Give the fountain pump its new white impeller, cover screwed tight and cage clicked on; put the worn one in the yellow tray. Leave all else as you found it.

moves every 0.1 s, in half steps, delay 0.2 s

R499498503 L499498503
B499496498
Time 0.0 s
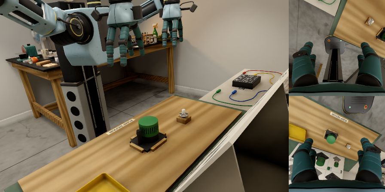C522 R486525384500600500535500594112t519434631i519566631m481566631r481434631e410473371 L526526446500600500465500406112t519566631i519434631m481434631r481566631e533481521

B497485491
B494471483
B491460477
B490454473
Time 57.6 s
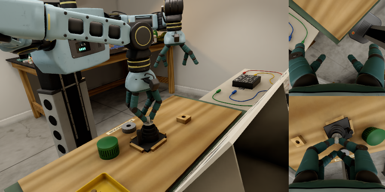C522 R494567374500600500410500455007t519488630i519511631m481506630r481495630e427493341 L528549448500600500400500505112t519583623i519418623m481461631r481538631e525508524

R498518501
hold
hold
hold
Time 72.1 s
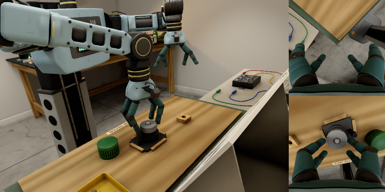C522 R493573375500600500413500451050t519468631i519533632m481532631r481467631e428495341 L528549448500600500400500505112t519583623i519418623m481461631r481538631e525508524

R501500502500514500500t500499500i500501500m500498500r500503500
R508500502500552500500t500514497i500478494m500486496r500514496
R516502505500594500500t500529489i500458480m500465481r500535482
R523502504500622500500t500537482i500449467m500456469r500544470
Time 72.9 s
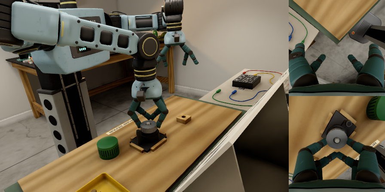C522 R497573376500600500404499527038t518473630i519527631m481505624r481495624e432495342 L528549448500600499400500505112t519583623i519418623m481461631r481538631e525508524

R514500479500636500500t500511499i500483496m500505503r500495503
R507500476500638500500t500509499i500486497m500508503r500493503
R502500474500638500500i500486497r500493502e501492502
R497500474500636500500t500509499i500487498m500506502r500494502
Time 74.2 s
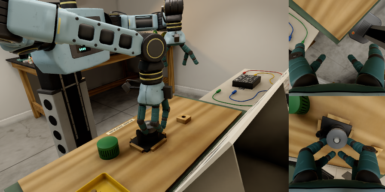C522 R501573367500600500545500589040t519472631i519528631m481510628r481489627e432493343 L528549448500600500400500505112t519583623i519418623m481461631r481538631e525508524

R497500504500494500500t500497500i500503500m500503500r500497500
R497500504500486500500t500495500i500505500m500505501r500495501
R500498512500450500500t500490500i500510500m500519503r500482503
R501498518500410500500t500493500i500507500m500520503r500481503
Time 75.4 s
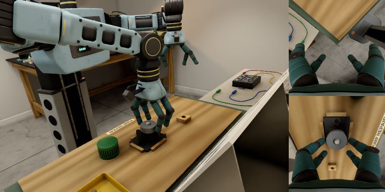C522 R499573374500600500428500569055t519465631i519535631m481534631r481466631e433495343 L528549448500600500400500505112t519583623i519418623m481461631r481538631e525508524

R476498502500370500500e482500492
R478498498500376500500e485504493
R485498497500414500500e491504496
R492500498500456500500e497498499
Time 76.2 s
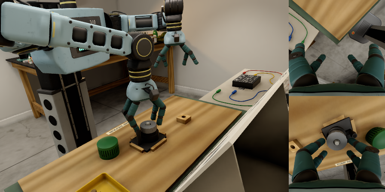C522 R494573374500600500409500458055t519465631i519535631m481535631r481466631e429495341 L528549448500600500400500505112t519583623i519418623m481461631r481538631e525508524

R498498501500506500500t500504500i500495500m500495500r500505500
R499498503500506500500t500516496i500476494m500476494r500524494
R499500503500508500500t500505500i500495500m500495500r500505500
R499500503500508500500t500501500i500498500m500498500r500501500
R501498502500514500500t500515496i500476493m500484495r500515495
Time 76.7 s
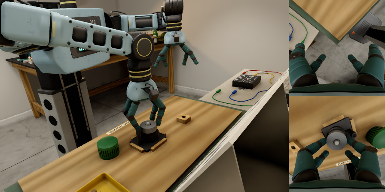C522 R494573375500600500408500460043t519470631i519529631m481527630r481473630e429495341 L528549448500600500400500505112t519583623i519418623m481461631r481538631e525508524

R505500502500548500500t500530489i500456479m500463481r500536481
R513502502500586500500t500537483i500448467m500456470r500544470
R516500500500614500500t500534485i500451471m500474482r500527482
R517500498500624500500t500528489i500457478m500483490r500517490
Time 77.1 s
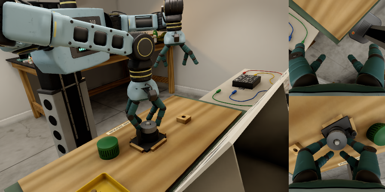C522 R494573375500600500404500472041t519472630i519528631m481508625r481492625e429495341 L528549448500600500400500505112t519583623i519418623m481461631r481538631e525508524

R518500495500626500500t500524492i500462483m500488494r500512494
R516500491500626500500t500521494i500466486m500492496r500509496e513496507
R512500489499626498500t500515496i500474491m500499499r500502499e510492506
R510500485499626498500t500513497i500478493m500502501r500498501
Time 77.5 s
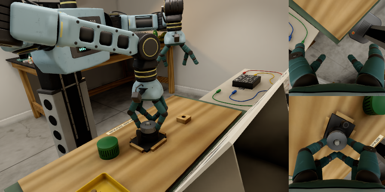C522 R498574374500600500409500542040t519472630i519528631m481505625r481494624e432495342 L528549448500600500400500505112t519583623i519418623m481461631r481538631e525508524

R507500483500628500500
R504500482500626500500t500516496i500475492m500498499r500502499
R499500482500618500500t500517496i500473491m500495498r500505498
R497500486500604500500i500472490m500495497
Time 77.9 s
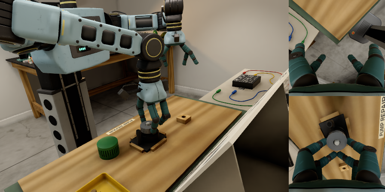C522 R500574372500600500456500590041t519471630i519528631m481507625r481493625e433494343 L528549448500600499400500505112t519583623i519418623m481461631r481538631e525508524

R497500490500570500500e501494502
R497500495500536500500
Ri500473491m500497499
hold
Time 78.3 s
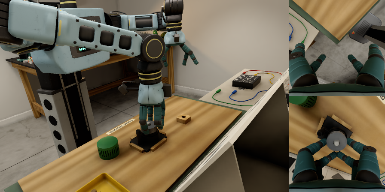C522 R500574369500600500527500596041t518471630i519528631m481506625r481494625e432494343 L528549448500600500400500505112t519583623i519418623m481461631r481538631e525508524

Rt501516496i500475492m500498499r500502499
Rt501512497i500481494m500498499r500501499
R498498501500500500500t500504500i500493499m500499500r500501500
R498498501500498500500t500499500i500501500m500501500r500499500
R499498503500496500500t500497500i500503500m500503500r500497500
R499496503499496498500t500495500i500504500m500505501r500495501
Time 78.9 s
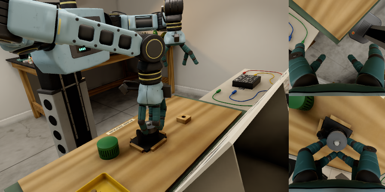C522 R500574369500600500531500595041t518472630i519529631m481507625r481493625e432494343 L528549448500600500400500505112t519583623i519418623m481461631r481538631e525508524

R498480501t500490500i500509500m500521504r500479504
R495460498t501492500i500506500m500523505r500477505
R478450494500488500500t501499500i500502500m500520504r500480504
R458454489501468502500m500512502r500488502
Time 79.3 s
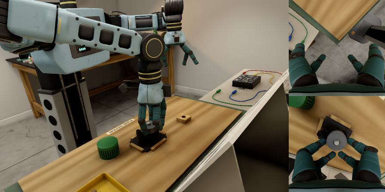C522 R500573369500600500529500596049t518467631i519532631m481510626r481490626e432493343 L528549448500600500400500505112t519583623i519418623m481461631r481538631e525508524

R432468480500440500500r500493501
R413484475500420500500m500504500
R402494471500408500500
R400500471499402503500
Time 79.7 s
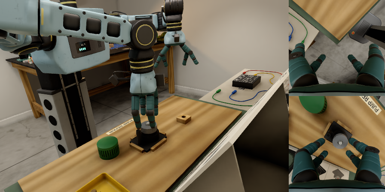C522 R494565367500600500512500599056t519464631i519536631m481533631r481467631e424491340 L528549448500600499400500505112t519583623i519418623m481461631r481538631e525508524

R400506471499402503500
R403514473499406503500e401522495
R425528480498428501500e427522499
R452536487500454500500
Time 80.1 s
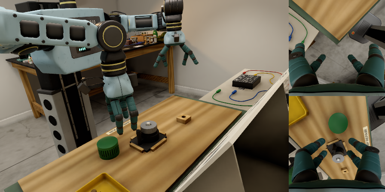C522 R477564361501600500456500590056t519464631i519536631m481535631r481465631e406495336 L528549448500600499400500505112t519583623i519418623m481461631r481538631e525508524

R477530495501478502500
R491516500
R496504502498498501500
hold
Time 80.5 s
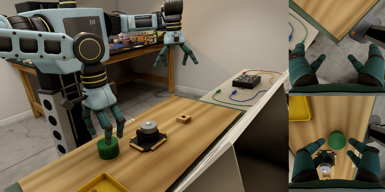C522 R467570358501600500428500570056t519464631i519536631m481535631r481465631e395498336 L528549448500600500400500505112t519583623i519418623m481461631r481538631e525508524

hold
R498512501
R500526500
R500538500
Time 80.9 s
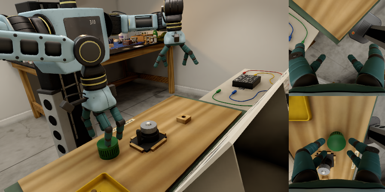C522 R467570358500600500428500569056t519464631i519536631m481535631r481465631e395498336 L528549448500600500400500505112t519583623i519418623m481461631r481538631e525508524

R500540500
R498538501
R499534503e505516497
R499524503
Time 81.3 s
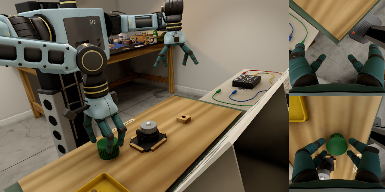C522 R467575358500600500428500569056t519464631i519536631m481535631r481465631e397500336 L528549448500600500400500505112t519583623i519418623m481461631r481538631e525508524

hold
R498502501
hold
hold
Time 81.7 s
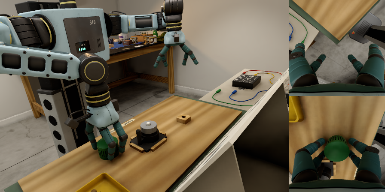C522 R467581358500600500428500569056t519464631i519536631m481535631r481465631e398502335 L528549448500600500400500505112t519583623i519418623m481461631r481538631e525508524

R498498501500496500500t500505500i500495500m500495500r500505500
R498498501500494500500
R499498503500494500500t500505500i500495500m500495500r500505500
R499498503500494500500t500505500i500495500m500495500r500505500
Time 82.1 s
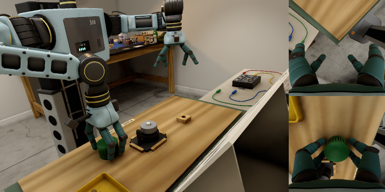C522 R467581358500600500427500569054t519465631i519535631m481535631r481466631e398502336 L528549448500600500400500505112t519583623i519418623m481461631r481538631e525508524

R499498503500494500500t500504500i500495500m500495500r500505500
R498494501500494500500t500505500i500495500m500501500r500500501
R498474501500498500500t500501500i500499500m500498500r500502500
R501448502500502500500t500514496i500478493m500477493r500524493
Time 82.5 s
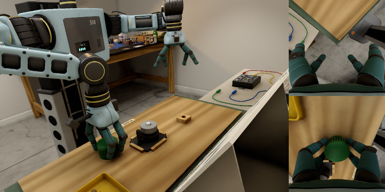C522 R467581358500600500425500566042t519471631i519530631m481530631r481470631e398502336 L528549448500600500400500505112t519583623i519418623m481461631r481538631e525508523

R507424505t500527489i500459480m500457480r500543479
R519412510500500500500t500536482i500449467m500448467r500552466
R551428522500484500500t499534483m500449468r500550467
R584454536500468500500t499532484
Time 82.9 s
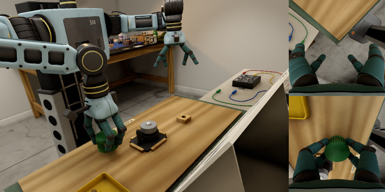C522 R467573358500600500425500566037t519474630i519527631m481528631r481473631e396501336 L528549448500600500400500505112t519583623i519418623m481461631r481538631e525508523

R607480546500456500500e628462512
R614494549500452500500e630474520
R600500545500456500500e612484525
R579500536499464498500
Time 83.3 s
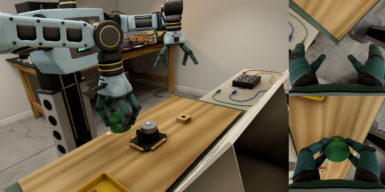C522 R480564363500600500415500553035t520476629i519527630m481528630r481474630e410495336 L528549448500600500400500505112t519583623i519418623m481461631r481538631e525508523

R546500522501478497500
hold
R504500503
hold
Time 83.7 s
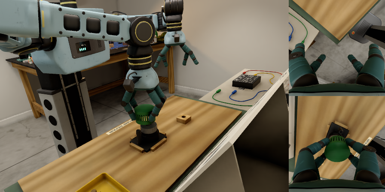C522 R495564370499600500406499533035t520476629i519527630m481528630r481474630e426493340 L528549448500600500400500505112t519583623i519418623m481461631r481538631e525508523

R498500501499500498500
hold
hold
R498514501
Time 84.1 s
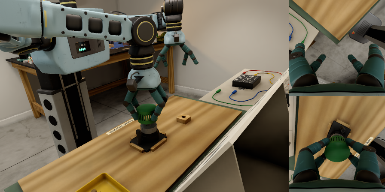C522 R496564370500600500405500532035t520476629i519527630m481528630r481474630e427493341 L528549448500600500400500505112t519583623i519418623m481461631r481538631e525508524

R498530501
R499542503
R501542502500502500500
R501534502500516500500
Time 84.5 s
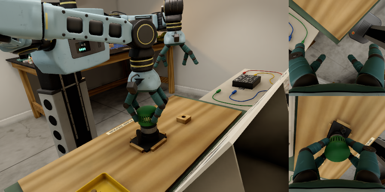C522 R496566370500600500405500532035t520476629i519527630m481528630r481474630e427494341 L528549448500600500400500505112t519583623i519418623m481461631r481538631e525509524

R499520503500532500500
R498512501500554500500
R498510501500572500500
R498510501500586500500e503500501
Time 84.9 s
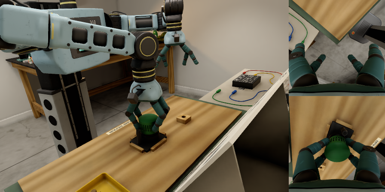C522 R496572370500600500408500540035t520476629i519527630m481528630r481474631e429496341 L528549448500600500400500505112t519583623i519418623m481461631r481538631e525508524

R498510501499588498500e506496503
R498510501499562498500
R500502500501532497500
hold
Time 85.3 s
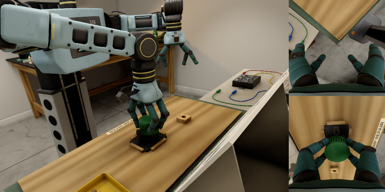C522 R496574370499600500436500577035t520476629i519526630m481528630r481473631e429496341 L528549448500600500400500505112t519583623i519418623m481461631r481538631e525508523

hold
hold
R499508503
R499518503
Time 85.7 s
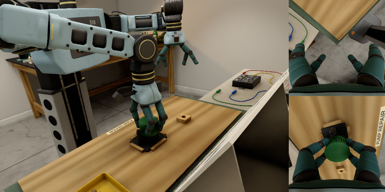C522 R496574370500600500448500585035t520476629i519527630m481528630r481474630e429496341 L528549448500600500400500505112t519583623i519418623m481461631r481538631e525508523

R499526503
R501532502
R500532500
R501528502
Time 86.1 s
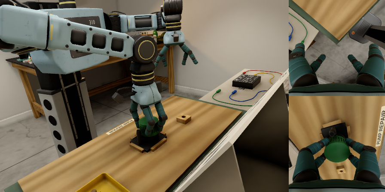C522 R496574370501600500448501585035t520475629i519526630m481527630r481473630e429496341 L527549448500600499400500505112t519583623i519418623m481461631r481538631e525508523

R501520502
R501510502499500503500
R501500502
R501492502
